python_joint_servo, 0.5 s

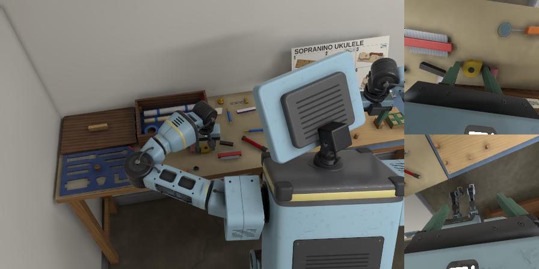R joints -3 136 82 119 -40 98 -104, 322 -174 272, 0 0 -100, 0 -100 0, 110. L joints 127 73 -90 123 -86 93 51, 424 344 23, 0 0 -100, -1 100 0, 52. Torso joints 330. Base. Camera -424 351 1183, 62 0 -79, -3 -100 -3
right.servo_j([-0.044, 2.378, 1.434, 2.072, -0.706, 1.711, -1.818])
right.gripper.move(0.110)
left.servo_j([2.211, 1.265, -1.566, 2.143, -1.509, 1.626, 0.885])
left.gripper.move(0.052)
torso.move(0.330)
base.move(0.000, 0.000, 0.000)

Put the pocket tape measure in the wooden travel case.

left.servo_j([2.218, 1.265, -1.556, 2.141, -1.498, 1.639, 0.886])
left.gripper.move(0.034)
base.move(0.000, 0.000, 0.001)
